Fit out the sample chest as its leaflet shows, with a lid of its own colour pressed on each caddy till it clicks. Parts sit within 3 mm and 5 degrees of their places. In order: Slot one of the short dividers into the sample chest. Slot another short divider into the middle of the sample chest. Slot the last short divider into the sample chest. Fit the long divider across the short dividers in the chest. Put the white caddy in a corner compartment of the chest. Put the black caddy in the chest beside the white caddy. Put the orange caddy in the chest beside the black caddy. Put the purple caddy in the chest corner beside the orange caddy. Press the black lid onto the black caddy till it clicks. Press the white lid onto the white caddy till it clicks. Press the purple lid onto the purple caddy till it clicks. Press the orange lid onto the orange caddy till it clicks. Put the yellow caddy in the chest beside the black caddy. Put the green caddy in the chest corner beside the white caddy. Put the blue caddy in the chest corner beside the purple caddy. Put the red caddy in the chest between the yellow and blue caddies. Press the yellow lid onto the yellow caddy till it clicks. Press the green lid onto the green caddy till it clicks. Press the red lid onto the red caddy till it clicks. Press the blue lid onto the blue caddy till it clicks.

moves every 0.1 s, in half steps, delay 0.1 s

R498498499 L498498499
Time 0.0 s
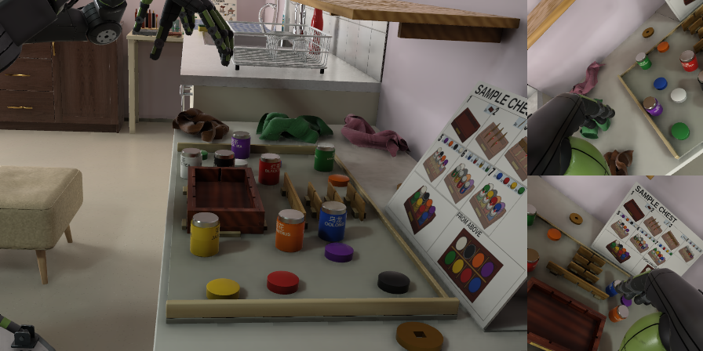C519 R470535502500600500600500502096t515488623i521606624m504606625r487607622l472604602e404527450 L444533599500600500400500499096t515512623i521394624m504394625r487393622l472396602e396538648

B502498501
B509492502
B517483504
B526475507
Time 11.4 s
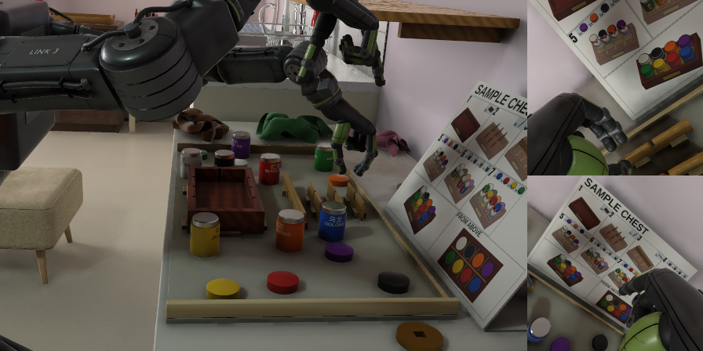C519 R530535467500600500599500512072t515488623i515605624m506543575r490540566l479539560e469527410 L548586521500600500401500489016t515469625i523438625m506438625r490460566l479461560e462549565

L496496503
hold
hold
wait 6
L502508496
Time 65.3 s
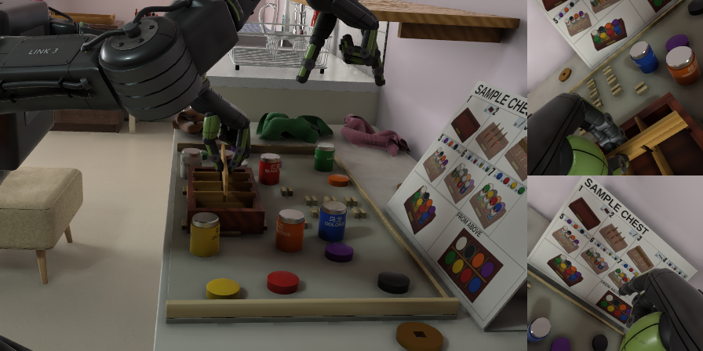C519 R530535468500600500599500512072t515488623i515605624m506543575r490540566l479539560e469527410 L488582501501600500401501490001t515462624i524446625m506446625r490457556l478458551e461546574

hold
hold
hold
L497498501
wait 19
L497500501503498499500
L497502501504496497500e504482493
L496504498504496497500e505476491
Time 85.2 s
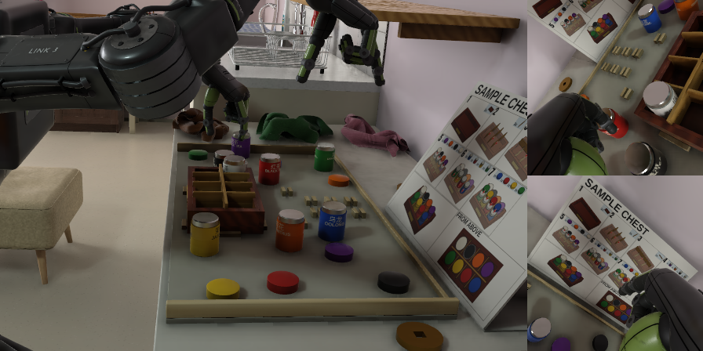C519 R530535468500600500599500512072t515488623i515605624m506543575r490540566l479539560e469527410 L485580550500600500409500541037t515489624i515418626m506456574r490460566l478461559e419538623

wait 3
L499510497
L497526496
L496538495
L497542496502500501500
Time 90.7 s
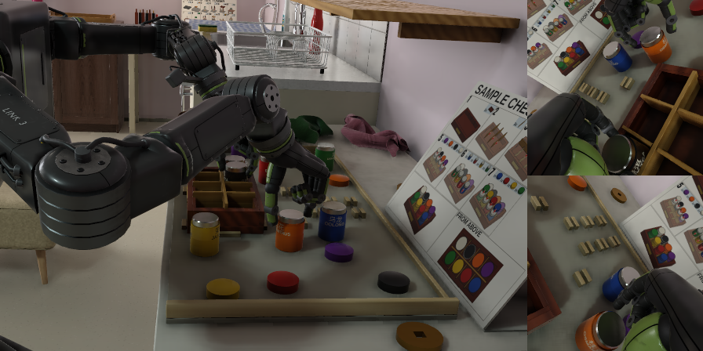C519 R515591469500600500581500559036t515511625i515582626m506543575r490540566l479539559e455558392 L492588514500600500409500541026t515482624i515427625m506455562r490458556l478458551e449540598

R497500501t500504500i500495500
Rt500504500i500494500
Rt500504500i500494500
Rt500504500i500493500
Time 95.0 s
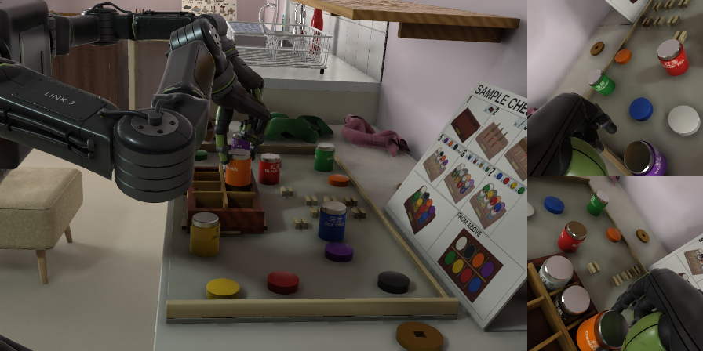C519 R493578501500600499581501559026t515518624i515573625m506545563r490543556l478542551e469553413 L493582592500600499409500541038t515489624i515417626m506457574r490459566l479461559e402538629

R499546497 L495538493
R497538496 L494534494500500500500
R499524497 L497526496t500495500i500504500
R498512499 L499514497
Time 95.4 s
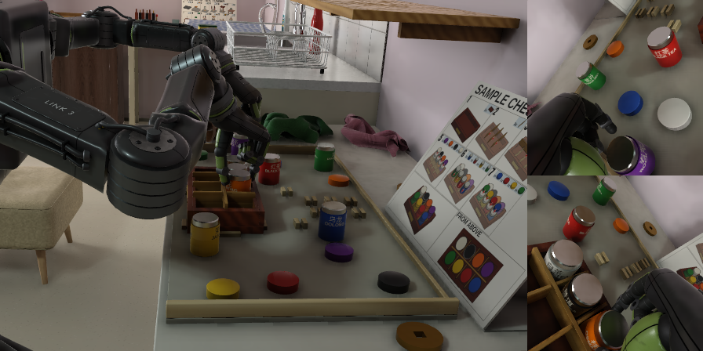C519 R493587501500600499581501559026t515518624i515573625m506545563r490543556l478542551e468557412 L492590591500600500408500540038t515489624i515417626m506457574r490459566l479461559e401540629

Li500504500
L498498499t500496500i500506500
hold
Lt500496500i500506500
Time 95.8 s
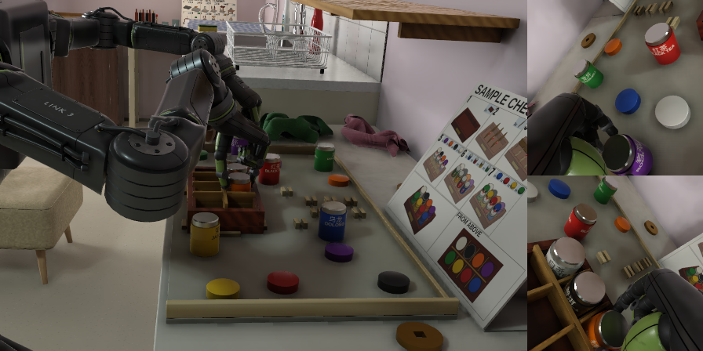C519 R493589501500600499581500559026t515518624i515573625m506545563r490543556l478542551e468558412 L492591591500600500408500540029t515484624i515423626m506457574r490459566l479461559e401540629

Lt500496500i500507500
Lt501500500i500503499
Lt501495499i501507498m500500499r500500499
Lt501490499i502510498m500500497r500500497l500500498
Lt500487498i501511498l501500497
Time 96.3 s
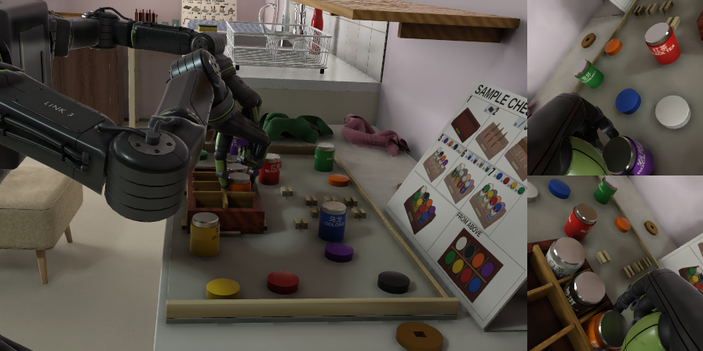C519 R493589501500600499581501559026t515518624i515573625m506545563r490543556l478542551e468558412 L492591591500600500408500540027t515483624i515427625m506457574r490459566l479461559e401540629

Rt500509499i501491499 L499494497m500500497r500500497
R499498497t500503500i500497500 L497478496t501487498i501512498m500500497r500500497l501499497
R499496497t500499500i500501500 L498458490m500500497r500500497
Rt500497500i500503500 L500442470t501488498m500500497r500500497l500500498
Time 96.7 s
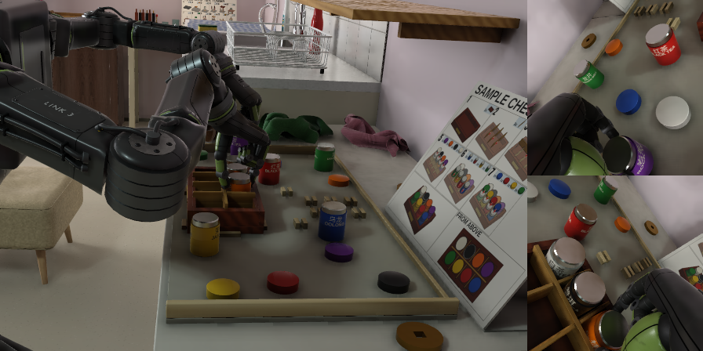C519 R493588501500600499581501559026t515518624i515573626m506545563r490543556l478542551e468558412 L492590590500600500408500540025t515482624i515427625m507456570r490459562l479461556e401540629

R499494497t500495500i500505500 L502432445m500500497r500500497l500500498
R499480497t500495500i500507500m500499505r500498504l500498504 L501444417
R504466493t500498500i500505500m500500506r500499504l500499503e504494502 L500462394m500500497r500499497l500499498e554484484
R523464474500504500500i500502500m500500506r500498507l501498506e499484486 L500474385e564482478
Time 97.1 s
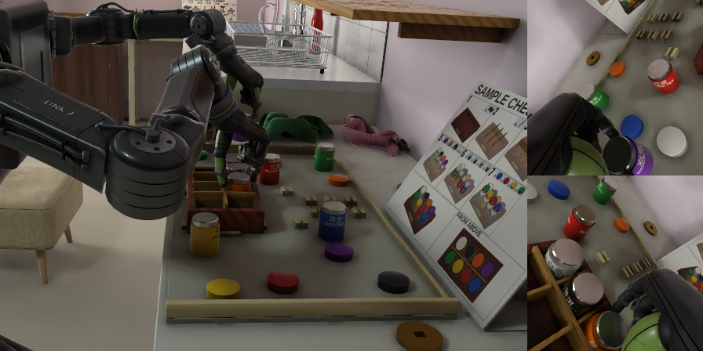C519 R494587501500600498581501559034t515513624i515578626m506545564r490542557l478541552e468557412 L493577579500600500409500540025t515482624i515428625m507456566r490459559l479461553e407538628

R545470449500508500500t500497500i500504500m500500506l501500503e490480468 L502476381e573484469
R563486429502510501500m500499505r500500504l500500503 L502478381m500499498r499499499l500499499e578488464
R573506419502512501500r500500502l500500502 L501478383e580484456
R576512416501514498500r500500502 L501476383e579478449
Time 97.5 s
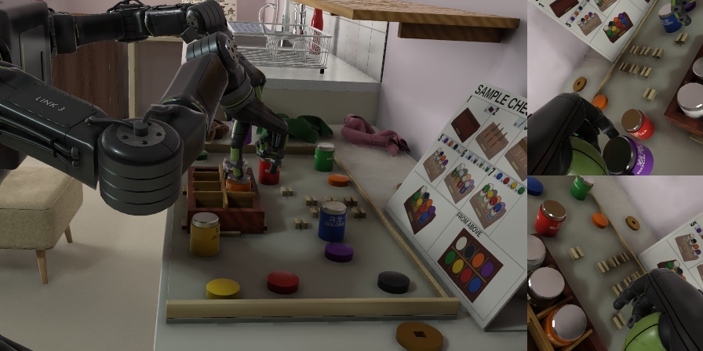C519 R503581491500600499584501555038t515511624i515583626m506544572r490541563l478540557e466554406 L493573554500600500409500540025t515482624i515428625m507456564r490458557l479460552e423534621

R576510418501514498500m500500501 L500478382
R576512418500514500500r500500501l501500501 L500478385
R576510416500514500500r500500501 L500476385
R576512416501514498500 L500478385498500499500
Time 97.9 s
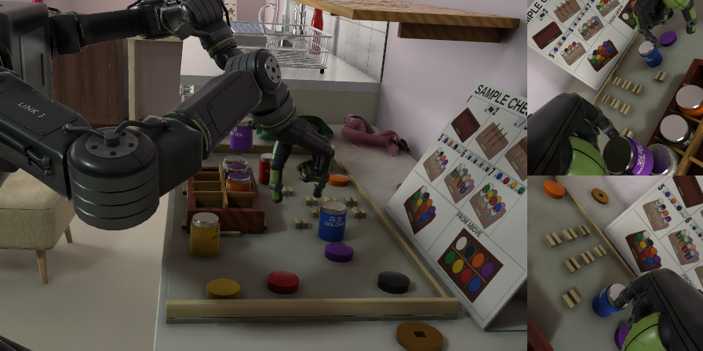C519 R520584473500600499589501545040t515509624i515584626m506544574r490541565l478539559e461555398 L494568528500600501408499540026t515482624i515428625m507455563r490458556l478459551e441529607

R576510416499514497500 L500480385
R575510420499514497500 L499484386e555478405
R575510420501514498500 L499494391e546482405
R568510428500512500500 L499526413e534504423
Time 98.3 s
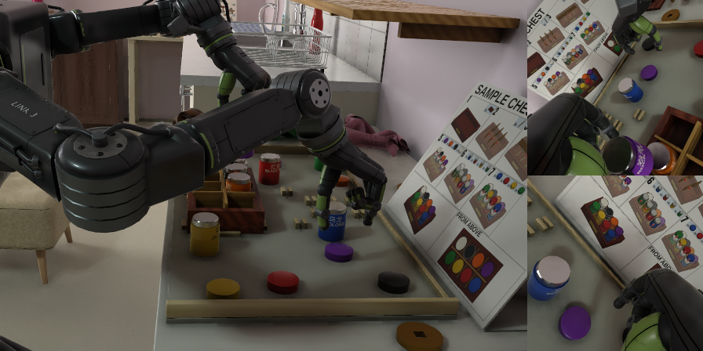C519 R538587454500600500593500536040t515509624i515584626m506544574r490541566l479540559e459554395 L494564502500600500408500540026t515482624i515428625m507455563r490458556l478459551e455525587

R557510440498510499500 L497554442e524528447
R539514462499508497500 L498554474e512530477
R518520483 L497542494
R505512496 L496520500
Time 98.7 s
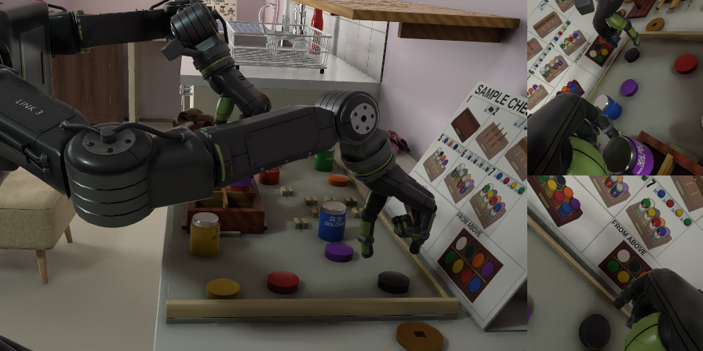C519 R551590441499600501596501528040t515509624i515584626m506544574r490541566l479540559e461553398 L494573488500600501408500540026t515482624i515428625m507455563r490458556l478459551e460528574

L497504501
R497498501
hold
hold
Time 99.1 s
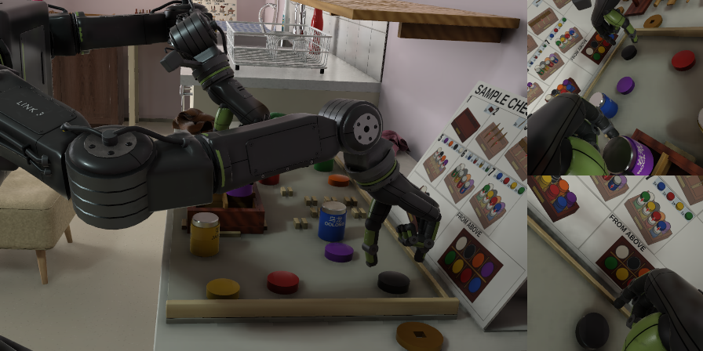C519 R552592440500600500596500528040t515509624i515584626m506544574r490541566l479540559e461554398 L494576488500600500408500540026t515482624i515428625m507455563r490458556l478459551e461530574

hold
R498496504 L498498504
R497496505 L498498508
hold
hold
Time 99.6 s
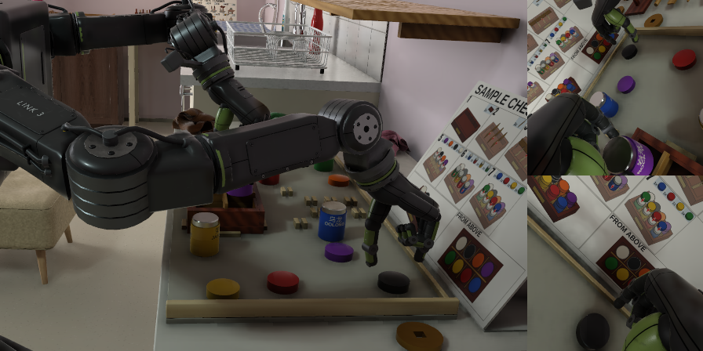C519 R552592440500600500596500528040t515509624i515584626m506544574r490541566l479540559e461554398 L494576488500600500408500540026t515482624i515428625m507455563r490458556l478459551e460530574

hold
R502516505 L502510496501500503500
R502536508 L505524496502500505500
R501546507 L502536496500500504500
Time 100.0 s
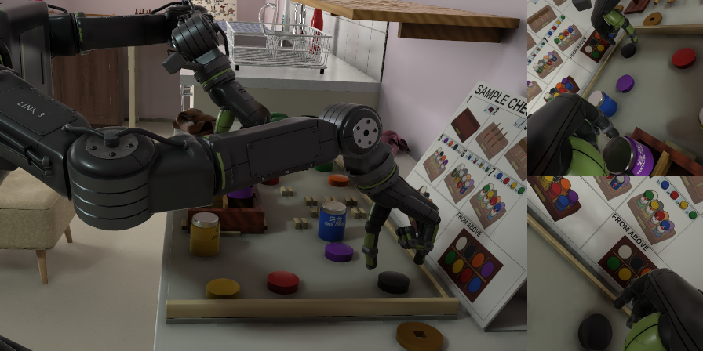C519 R552595441500600500596500528040t515509624i515584626m506544574r490541566l479540559e461555399 L495578488498600501408498540026t515482624i515428625m507455563r490458556l478459551e461530574

R501538503t500505500i500496500 L500542500
R497522501 L496536503
R497504501i500496500 L496524503
Rt500504500i501495500 L497510501
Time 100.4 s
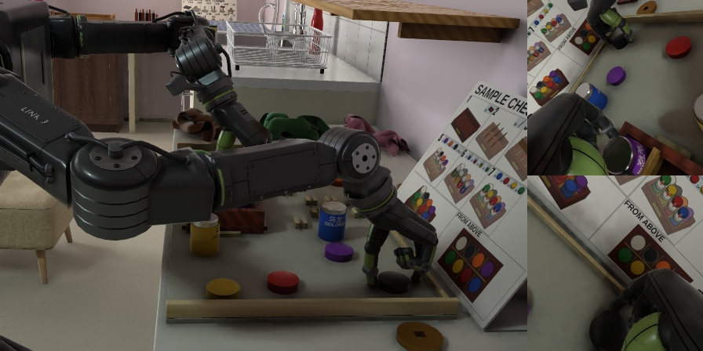C519 R553602441500600501596499528035t515513624i514583626m506544574r490541566l479540559e461558400 L495586488497600501408497540026t515482624i515428625m507455563r490458556l478459551e461536573

R497502501 L499502502
Rt500504500
Rt500504500i500495500
hold
Rt500504500i500495500
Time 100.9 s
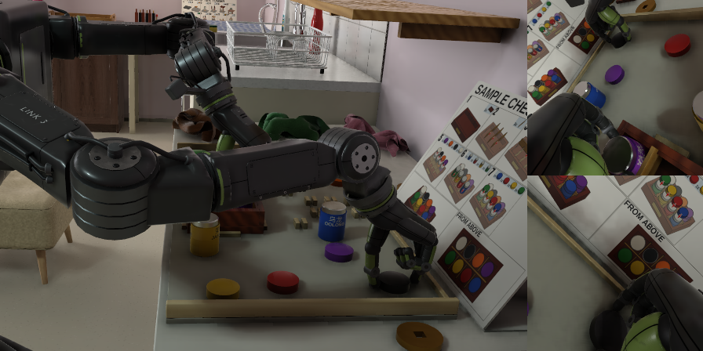C519 R553602441501600501596499528031t515516625i515580626m506544574r490541566l479540559e461558400 L495588488497600500408497540026t515482624i515427625m507455563r490458556l478459551e461537573

Rt500504500i500495500
Rt500504500i500495500
Rt500505500i500494500
Rt500505500i500494500
R496502500t500505500i500493500
Rt500503499i501494499
